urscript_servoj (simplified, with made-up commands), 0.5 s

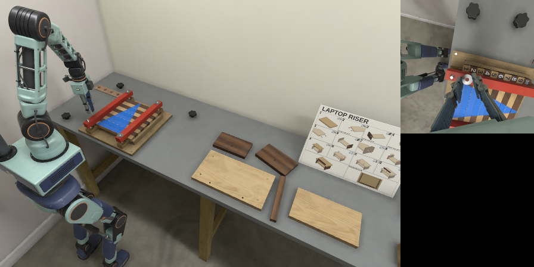R joints 25 16 50 132 -21 39 -78, 351 118 136, 1 0 -100, 88 47 1, 27. Torso joints 403. Base. Camera -329 -909 991, 64 34 -68, 49 -87 2
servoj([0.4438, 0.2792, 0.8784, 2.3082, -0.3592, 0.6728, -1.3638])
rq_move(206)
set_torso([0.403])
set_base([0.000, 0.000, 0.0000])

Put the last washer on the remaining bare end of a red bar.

servoj([0.5252, 0.1907, 0.9310, 2.4484, -0.2784, 0.5945, -1.4652])
rq_move(220)
